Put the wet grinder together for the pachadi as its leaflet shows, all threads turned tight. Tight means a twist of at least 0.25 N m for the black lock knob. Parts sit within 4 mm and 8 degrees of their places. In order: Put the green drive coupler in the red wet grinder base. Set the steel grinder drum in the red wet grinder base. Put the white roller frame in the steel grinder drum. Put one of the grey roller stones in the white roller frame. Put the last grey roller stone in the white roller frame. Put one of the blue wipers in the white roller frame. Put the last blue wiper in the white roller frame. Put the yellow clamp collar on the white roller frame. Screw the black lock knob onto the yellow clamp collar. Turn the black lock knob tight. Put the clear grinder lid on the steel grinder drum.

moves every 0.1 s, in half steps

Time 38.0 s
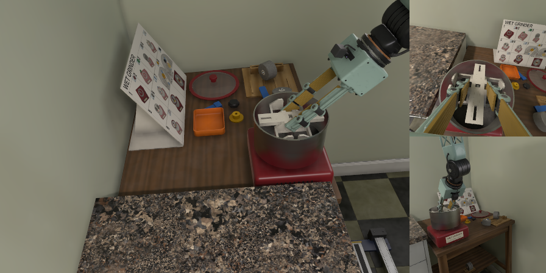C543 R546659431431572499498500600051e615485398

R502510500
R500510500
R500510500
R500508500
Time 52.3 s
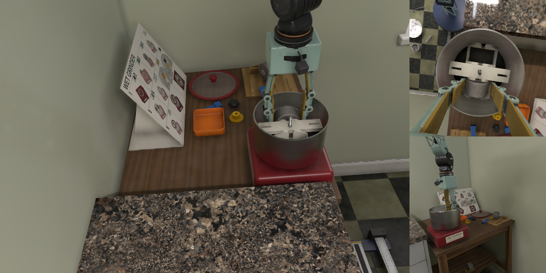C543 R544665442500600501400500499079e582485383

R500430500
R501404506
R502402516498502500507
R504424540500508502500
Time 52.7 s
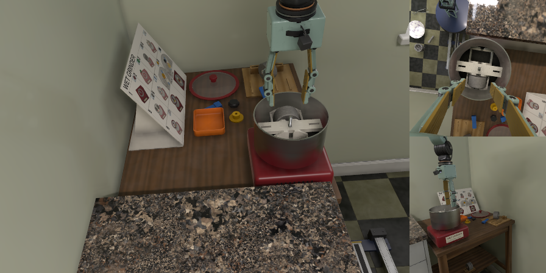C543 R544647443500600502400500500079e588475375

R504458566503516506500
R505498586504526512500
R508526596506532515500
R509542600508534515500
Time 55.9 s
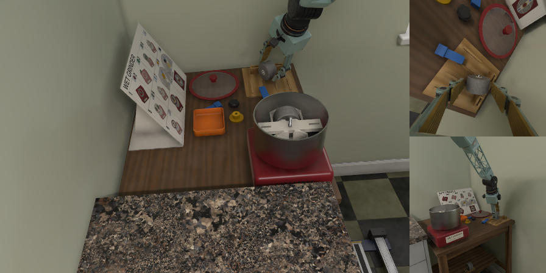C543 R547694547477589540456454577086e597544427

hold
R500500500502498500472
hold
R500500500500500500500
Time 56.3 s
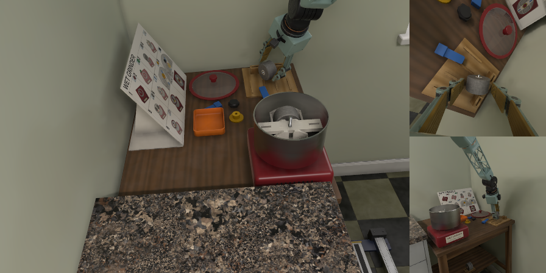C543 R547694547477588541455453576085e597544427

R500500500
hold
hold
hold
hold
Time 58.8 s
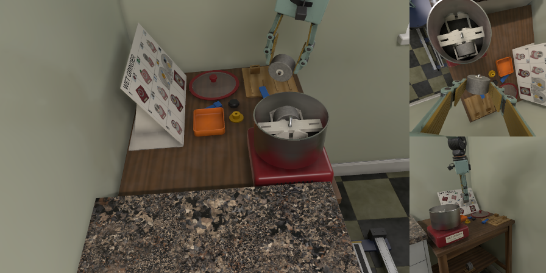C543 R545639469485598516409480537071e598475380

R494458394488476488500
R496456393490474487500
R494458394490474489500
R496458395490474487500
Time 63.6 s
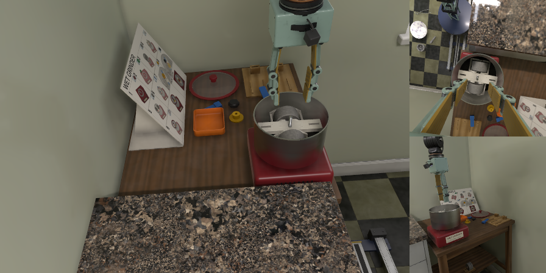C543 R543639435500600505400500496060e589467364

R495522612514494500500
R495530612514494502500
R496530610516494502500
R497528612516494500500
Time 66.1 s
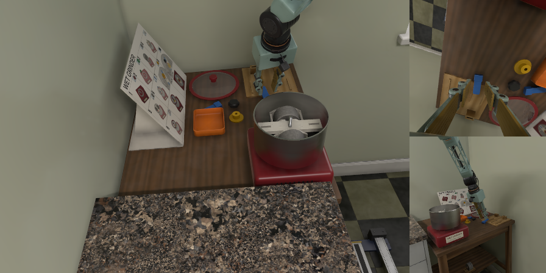C543 R540694514496594533402503480044e580529414

R500512500
R500512500
R500512500
R500512500500500498500
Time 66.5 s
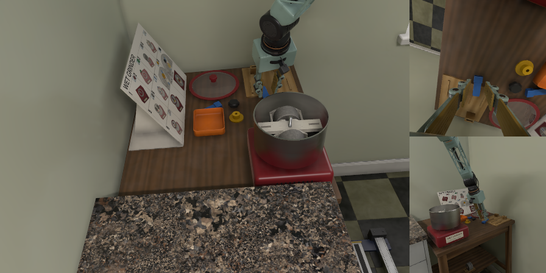C543 R540697514496594533402503480044e580531415

R500512500
R500512498
R502512498
R500512500
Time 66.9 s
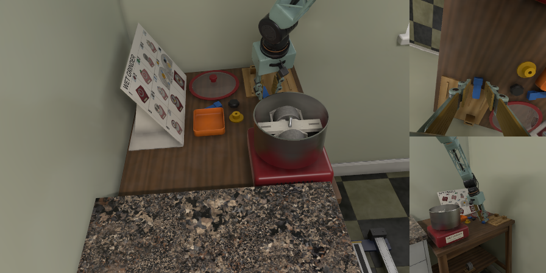C543 R540699514497594533402504480044e579533415

R500512500
R500510500
R500510500
R500510500
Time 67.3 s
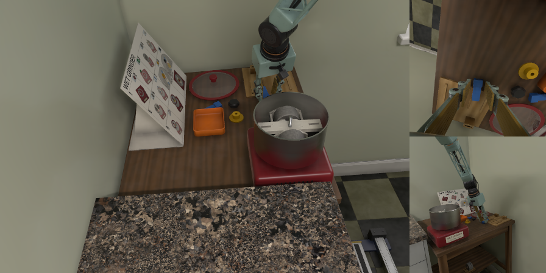C543 R540702514497594533402504480044e579535416

R500512500
R500508500
R500504500
R500502500
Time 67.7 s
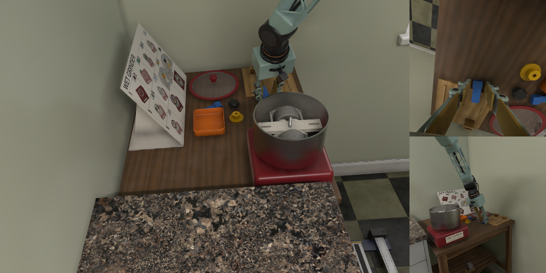C543 R540703514497594533402504480044e579536416

R500502500500500500472
hold
hold
R500500500
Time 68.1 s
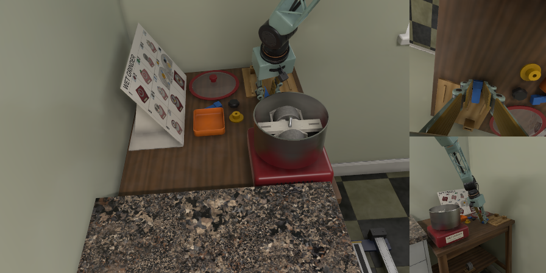C543 R540703514497594533402504480029e579536416

hold
hold
hold
hold
R512480496500496500500
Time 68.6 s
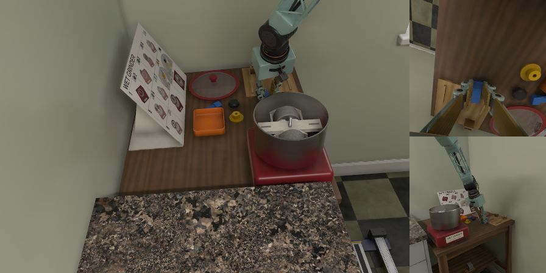C543 R540703514497594533402504480028e579536416

R525462490498490498500
R540464484491480497500
R550484480485470496500
R558496481483466496500
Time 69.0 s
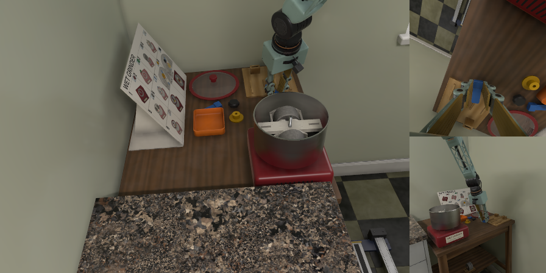C543 R549697511495596527407505463028e585528416

R563492476483464496500
R569492473483462494500
R575492473483458494500
R584490467481454493500
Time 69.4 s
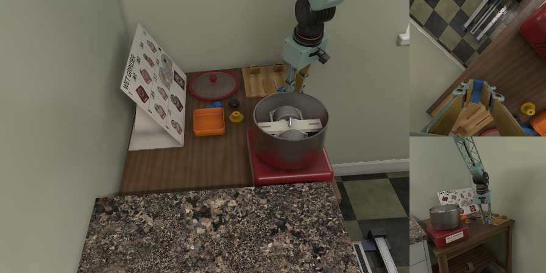C543 R564695505492598516423504436028e596524419

R580496470481456493500
R563508476481462495500
R540524486487474496500
R523540492493490497500
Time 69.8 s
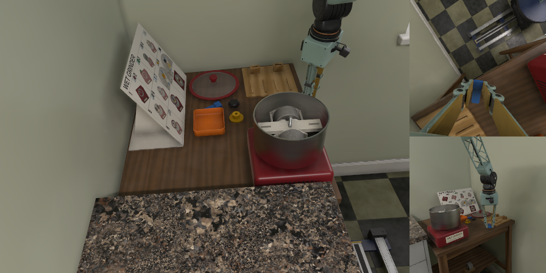C543 R576698501493600504440499420028e605525422

R510540497
R504532497
R500518498
R500506500
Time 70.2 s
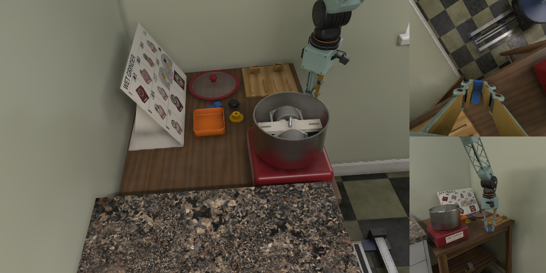C543 R577704500494600504440499420028e605530424

hold
hold
R500502500500500500512
hold
hold
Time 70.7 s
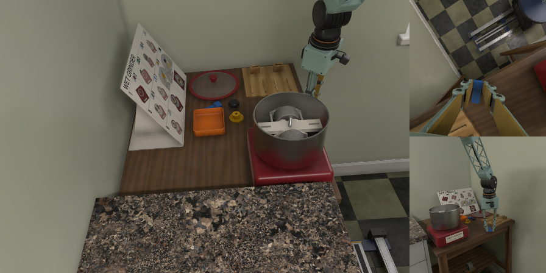C543 R577704500494600504440499420038e605530424

hold
R500490500
R504460499
R510434497498500502493
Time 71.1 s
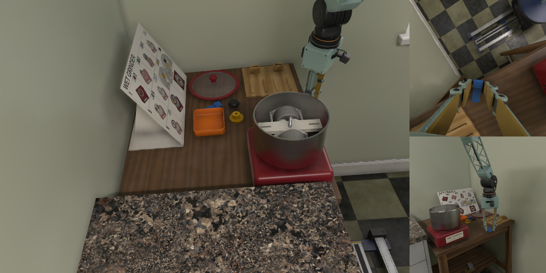C543 R577701501494600504440499420041e605527423

R517442493490506512500
R521468491481510523500
R519488493475516534500
R511494494470518543500
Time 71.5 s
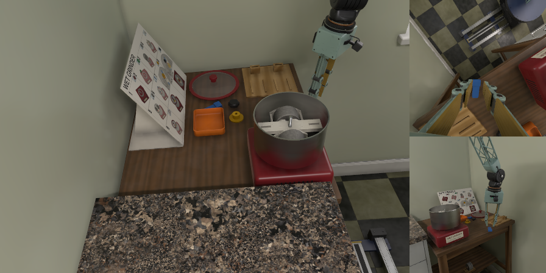C543 R581692499480598495435483426034e616523424

R510498497469520547500
R512502496467520549500
R515500494467520549500
R518504495469520549500
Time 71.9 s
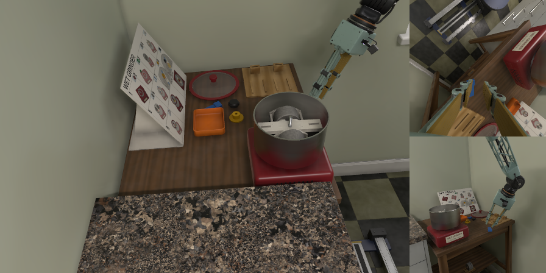C543 R583691498450584479436448443034e634536433

R517506493469522549500
R519506493469522551500
R517510493469522551500
R517510493469522551500
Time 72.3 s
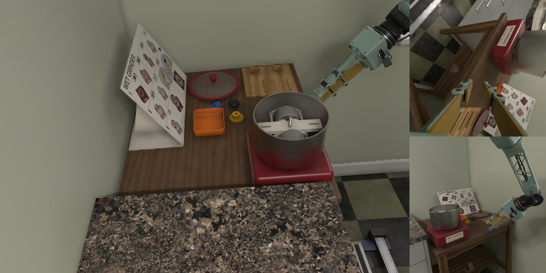C543 R587692496424559473450420467034e651555439

R515512494469522549500
R514512496469522549500
R512512496469522551500
R514518496471522549500
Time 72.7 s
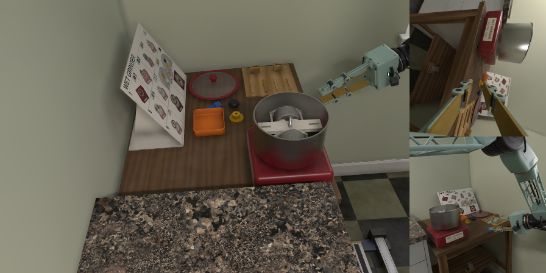C543 R589694496406526477475403493034e663579443

R519538493479516536500
R523556491487510524500
R517566491494506513500
R507562495
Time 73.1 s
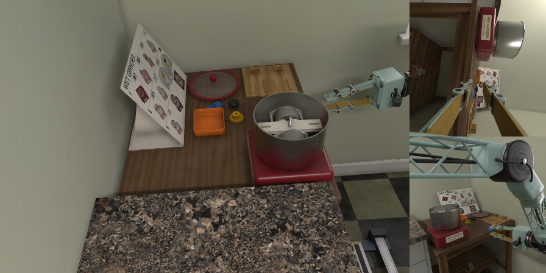C543 R594704494402507482492400505034e669601443

R500536498
R500514498
hold
R500502500
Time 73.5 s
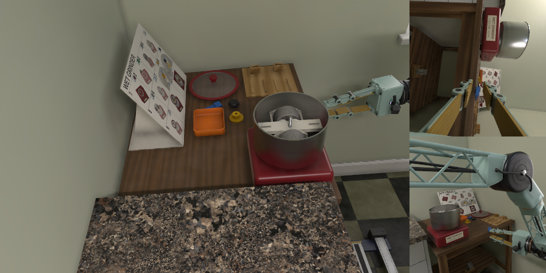C543 R593709494402506483493400505034e669606442

R498500502500504500500
R486498504498514500500
R477498506498520500500
R469500509500516500500
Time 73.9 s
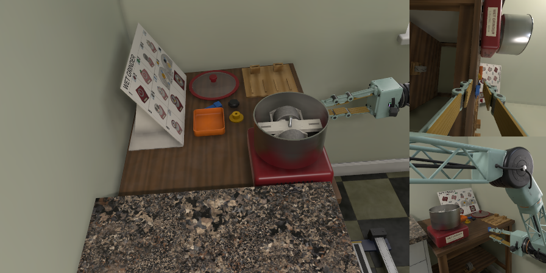C543 R591708495401505491494400506034e668602443

R467502511
R469500509
R477498508500500498500
R488500504
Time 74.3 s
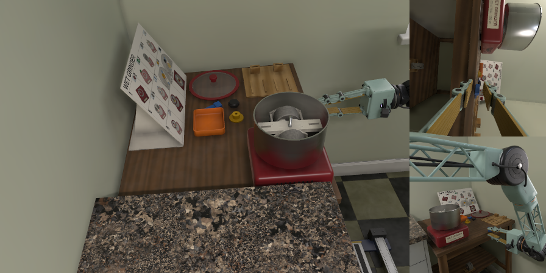C543 R584708496400505494494400506034e664601443

hold
hold
R500500500500500500466
hold
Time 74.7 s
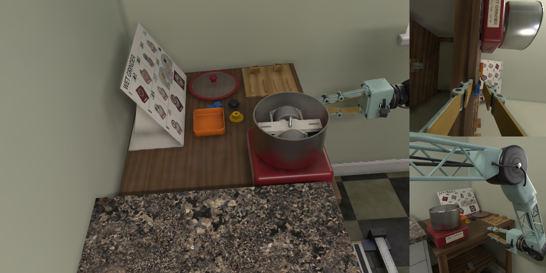C543 R584708497400506494494400506034e663601443

hold
hold
hold
hold
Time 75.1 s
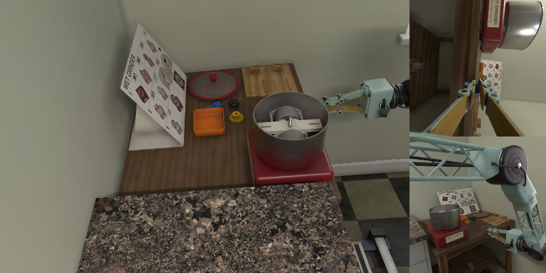C543 R584708497400506494494400506013e663601443

hold
hold
R500466500
R500430500
R500404500
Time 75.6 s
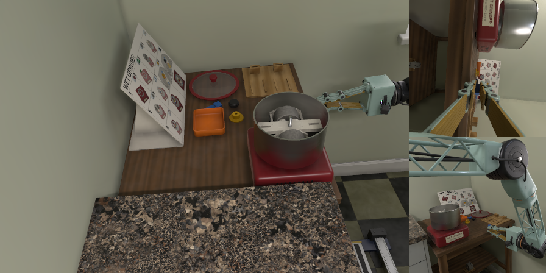C543 R584701497400505496495400507013e663594444

R500396500
R497390496
R493392493
R483400482498496502500
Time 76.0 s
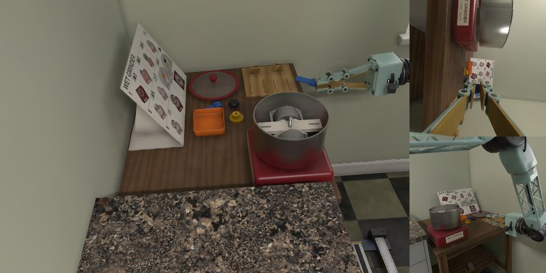C543 R583679496400507496493400507013e663570442

R475410471494498501500
R469428466481506493500
R466442463465514483500
R459448454461516480500
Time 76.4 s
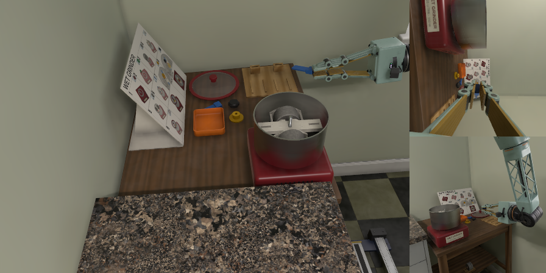C543 R577663489401512502489403522012e658546437

R453448444460516478500
R446450437458514476500
R444446434458514476500
R441446432458514476500
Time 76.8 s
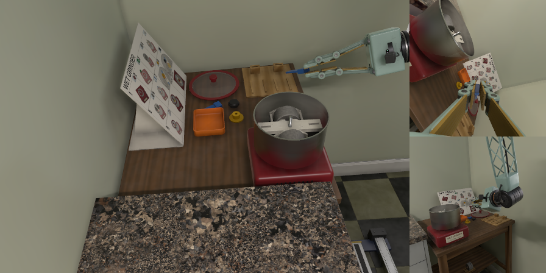C543 R566652476405529511481416551012e647518425

R439444432458516476500
R439444430456518476500
R439444430456518476500
R441444432456516476500
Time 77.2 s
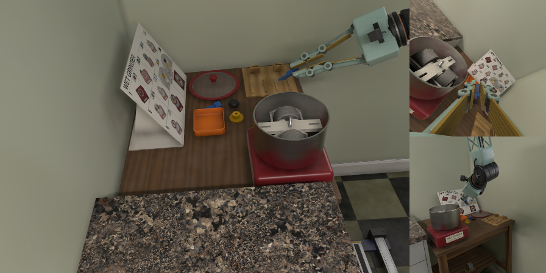C543 R554641461413547513479441578012e633491407

R441444432456516476500
R442446434460518478500
R446450439463516479500
R453456444463516479500
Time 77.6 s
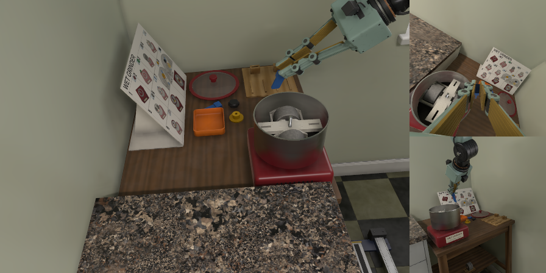C543 R542629447423564508484470594012e621472386

R459466454465514481500
R464474459467514483500
R466488463467514485500
R466500461472512488500
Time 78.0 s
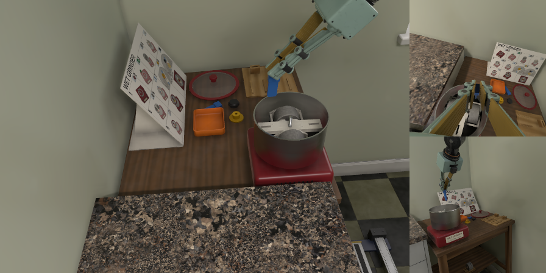C543 R534623437433575499493496600012e614464374

R468532464480508491500
R476572473
R486586486
R495576497
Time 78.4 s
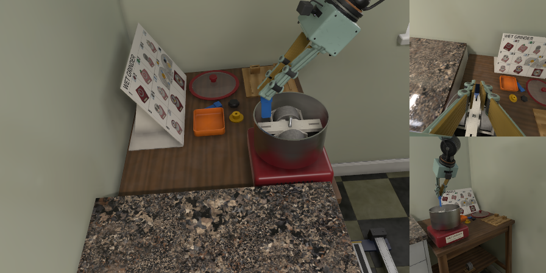C543 R528636431437577494497505600012e607470379

R504546499
R502520500
hold
hold
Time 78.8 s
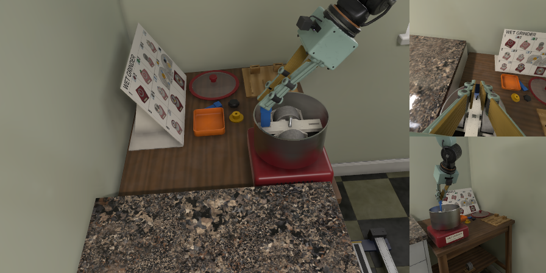C543 R529642431436577495497504600012e605474383

hold
R500502502502504500500
R502502502504508499500
R502504502504508499500
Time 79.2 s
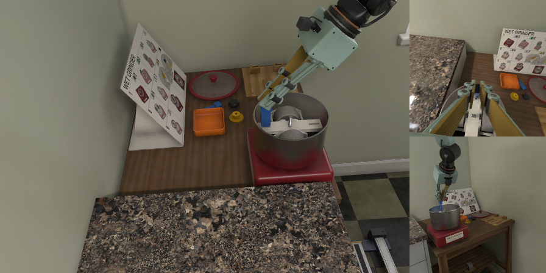C543 R529642431436577497499503600012e605473382

R502506500
R500510500
R498512500
R500512500
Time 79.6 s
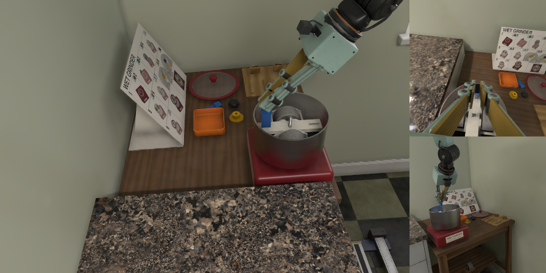C543 R529644431436577499501502600012e605474382

R500512500
R500510500
R500510500
R500510500
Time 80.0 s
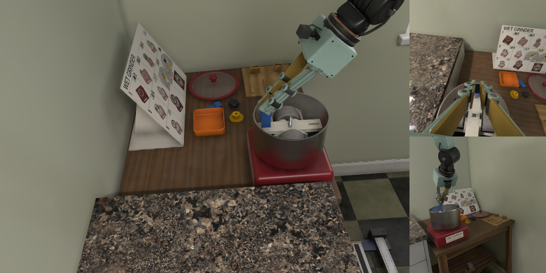C543 R529647431436577499501502600012e604476384

R500510500
R500510500
R500512500
R500512500
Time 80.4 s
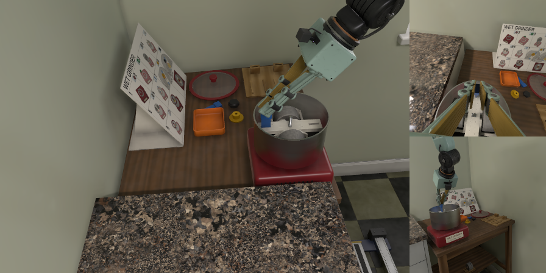C543 R529649431436577499501502600012e603477385

R500512500
R500510500
R500510500
R500510500
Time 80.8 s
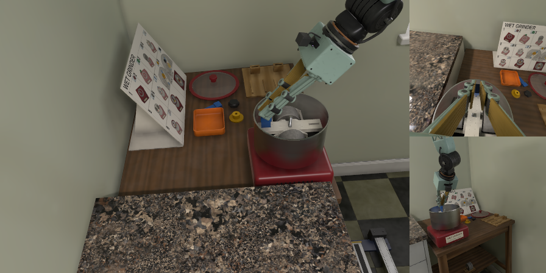C543 R529651431436577499501502600012e603479387

R500510500
R500510500
R500512500
R500512500
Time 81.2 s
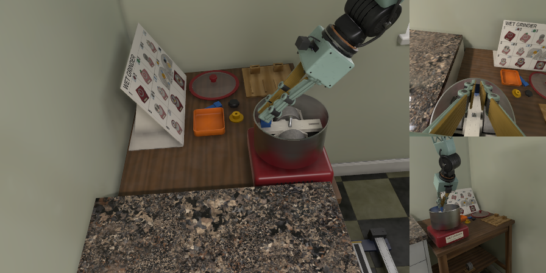C543 R529654431436577499501502600012e602480388

R500512500
R500510500
R500510500
R500508500
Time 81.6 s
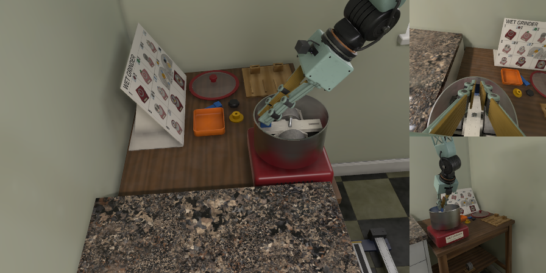C543 R529656431436577499501502600012e601482390

hold
hold
R500500500500500500510
R500500500
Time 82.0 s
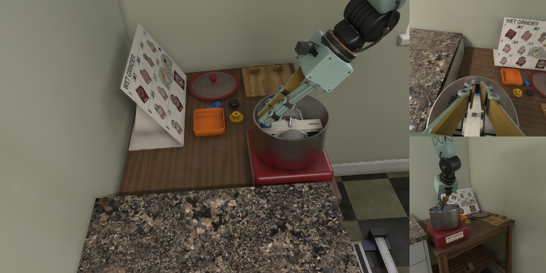C543 R529657431436577499501502600014e601482390

hold
hold
hold
R500478502
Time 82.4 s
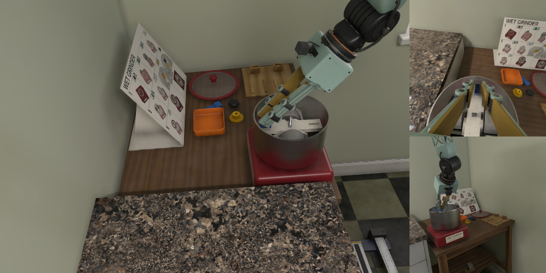C543 R529656431436577499501502600023e601482390

R499442504500500500515
R489426524500498500500
R475436552500496502500
R465474578499492504500
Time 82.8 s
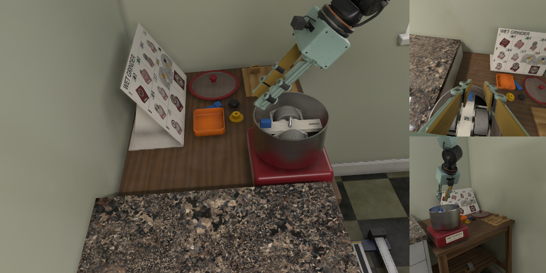C543 R525643439436577498499502600038e604476384

R461508589499490506500
R460534595499490508500
R457544593500490510500
R459544593500492510500
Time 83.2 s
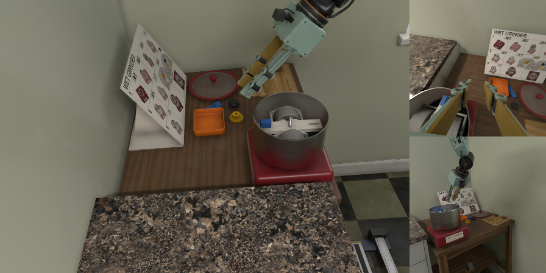C543 R517649458434574490490505599038e601491398

R459544593501494510500
R459544593502494512500
R459544593504494512500
R457546593503494510500
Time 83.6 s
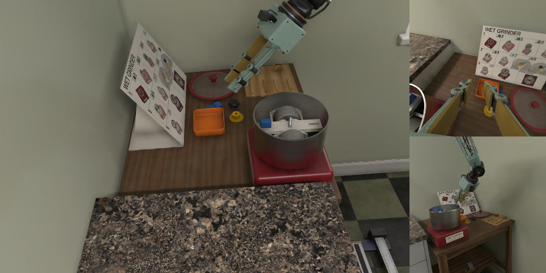C543 R508658478432571484482505598038e597512412

R457544591503496510500
R457544593502496512500
R459546591502496512500
R464548582504496512500
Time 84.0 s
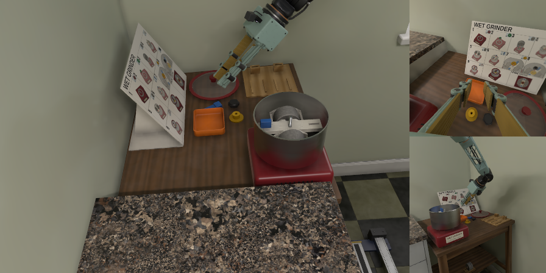C543 R499667497430568478475506597038e594538424

R468550570504496512500
R471556561504498512500
R475572550503500510500
R480590539
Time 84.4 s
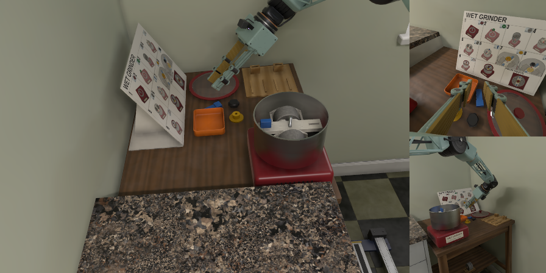C543 R494680509430566475471505595038e592567431

R486592526
R492580513
R499548506
hold
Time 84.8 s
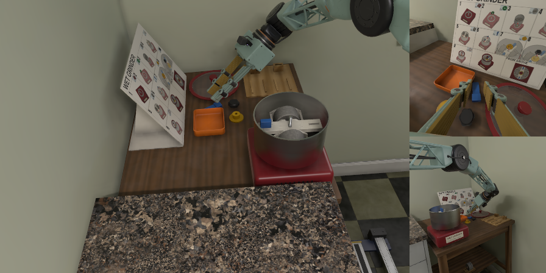C543 R492694511428565476472504596038e591585433

R500502500
hold
hold
hold
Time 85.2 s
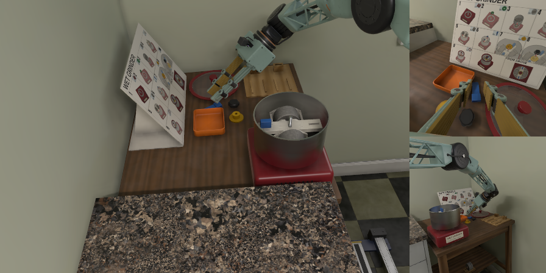C543 R492694511427565477473503596038e591584433

R500502502
R500506500
R500510500
R500512500
